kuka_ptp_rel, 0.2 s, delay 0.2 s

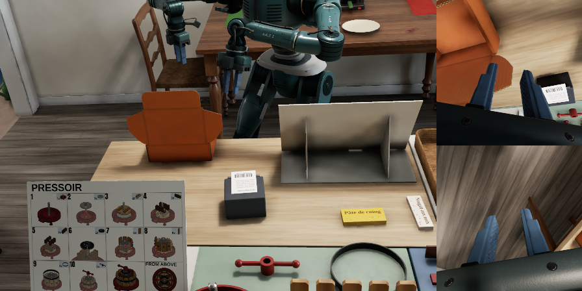R joints 76 71 -74 134 88 -95 80, 325 -262 213, 0 0 -100, 31 95 0, 30. L joints 80 36 -77 111 66 -94 73, 481 119 235, 34 1 -94, -3 100 0, 30. Torso joints 424. Base. Camera 1717 1179 1021, -62 -58 -52, -63 77 -9

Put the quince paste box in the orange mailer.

R: PTP_REL {A1 0.04, A2 -0.22, A3 -0.02, A4 -0.07, A5 -0.01, A6 -0.11, A7 0.15}
L: PTP_REL {A1 -0.06, A2 0.13, A3 0.02, A4 -0.04, A5 0.01, A6 0.12, A7 -0.13}
SET_base({forward -4.6, left 32.9, turn_left -3.09})
